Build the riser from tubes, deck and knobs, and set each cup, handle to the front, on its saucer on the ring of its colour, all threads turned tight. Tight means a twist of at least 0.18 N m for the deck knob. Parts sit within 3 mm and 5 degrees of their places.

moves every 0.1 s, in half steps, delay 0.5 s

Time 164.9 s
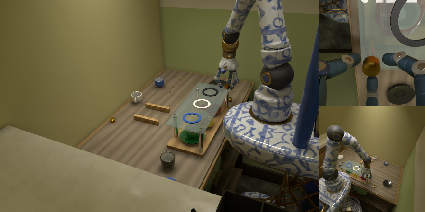C532 R571662556500600500430500572037t500473647i523513646m477514647e586535508

R500500500500382500500
R500498500500382500500
R500498500500382500500t500503500i498499500m503498500
R500500500500382500500t500509500i493496500m507495500
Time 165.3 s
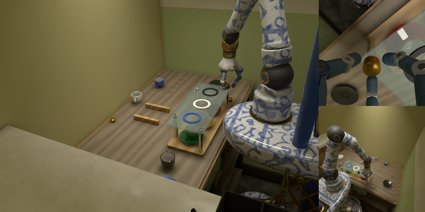C532 R571662556500600500401500490037t500473647i523513646m477514647e588535509

R500500500500390500500t500505500i497498500m503498500
R500500500500432500500t500505498i493496498m507496497
R500500500500476500500t500502500i499499500m502499500
Rt500504500i496498500m504498500
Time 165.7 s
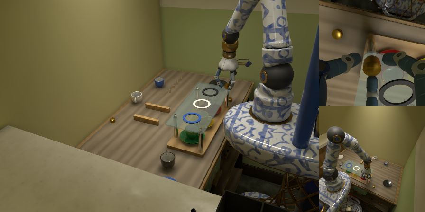C532 R571662556500600500446500416036t500474647i523513646m477513647e591535510

R500498500t500502500i497498499m503499499
R500498500500508500500t500507496i489494494m510494494
R500500498500550500500t500512493i483490490m517490490
R500500500502594500500t500513493i482490490m518490490
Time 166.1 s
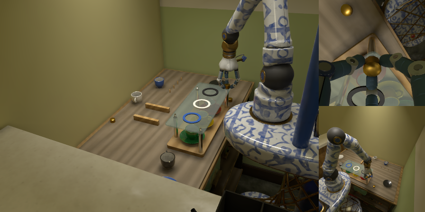C532 R572662556501600500495500400024t500480646i518510646m483510646e593536511

R500498500502614500500m516491491
R500498500500618500500
R500498500500620500500
R500496498500620500500
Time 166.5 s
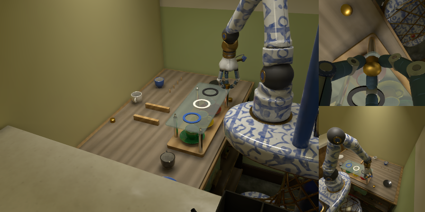C532 R571662556500600500480500402021t500482646i517509646m484509645e592536511

R500498498500618500500
R500498500500618500500
R500496500500618500500
R500498500500618500500
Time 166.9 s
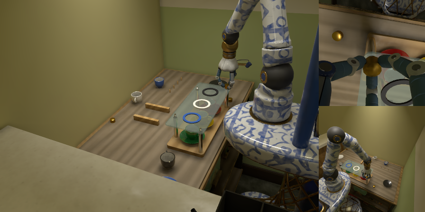C532 R571663557501600501412501453020t500482645i517509646m485509645e589535510

R500498500500618500500
R500496500500620500500e494500498
R498498500500618500500
R498498500500618500500
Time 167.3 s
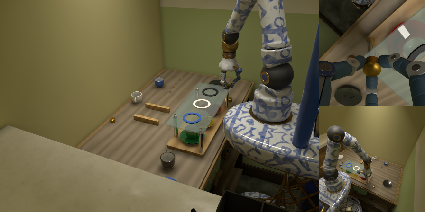C532 R572663556501600501408500539020t500482645i516509646m485508645e586535509

R498496500500618500500
R498498500500618500500
R498498500502620500500
R500498502502620500500
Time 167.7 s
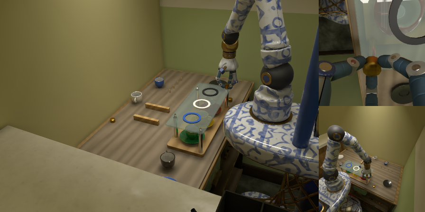C532 R572663556501600500473500596020t500482645i516509646m485508645e584536508

R500498502500618500500
R500498502500618500500
R500498502500618500500
R500498502500618500500
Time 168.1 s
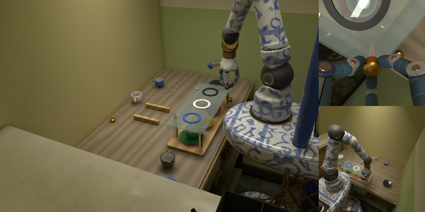C532 R572663556500600500558500581020t500482645i516509646m484508645e581536507

R500498502500618498500
R500498502502620498500t500509496i487493494m512494494
R500498502502620500500t500503499i496498498m504498498
R502498502500610500500t500499500i501500500m499500500
